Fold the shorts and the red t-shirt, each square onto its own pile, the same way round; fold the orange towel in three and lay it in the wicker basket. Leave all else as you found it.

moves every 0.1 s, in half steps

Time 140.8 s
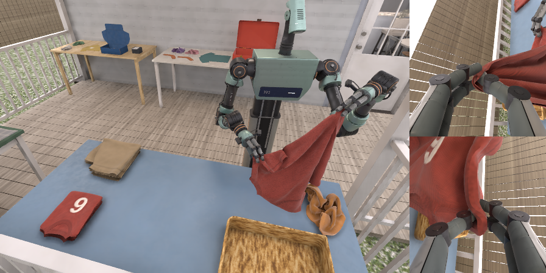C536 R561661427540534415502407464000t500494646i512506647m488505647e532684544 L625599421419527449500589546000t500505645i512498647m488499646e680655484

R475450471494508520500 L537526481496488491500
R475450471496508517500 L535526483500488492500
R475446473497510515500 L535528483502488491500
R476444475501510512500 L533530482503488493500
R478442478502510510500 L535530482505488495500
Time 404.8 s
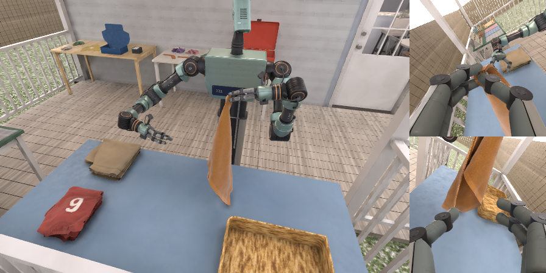C536 R456662462591523466481450416053t500465646i512534647m488535647e421655560 L528597446402518510519557580000t500507644i512499646m488497647e596658475

L491488506497502505500
hold
hold
hold
hold
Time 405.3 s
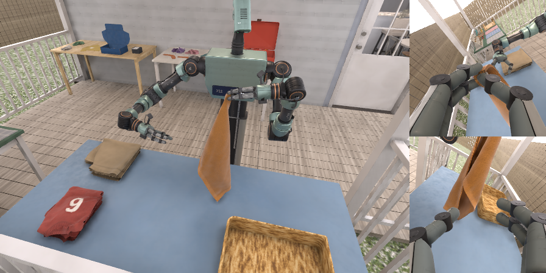C536 R456662462591522466481450416053t500465646i512534647m488535647e421654560 L528597446402517510518558580000t500507644i512499646m488497647e594657475

L502500501
L504500501
L506500501
hold
hold
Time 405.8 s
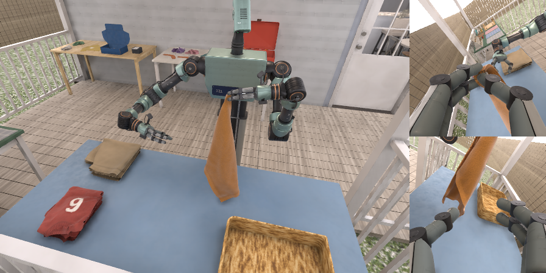C536 R456662462591522466481450416053t500465646i512534647m488535647e421654560 L528597446402517510518557580000t500507644i512499646m488497647e594658475

hold
hold
hold
hold
hold
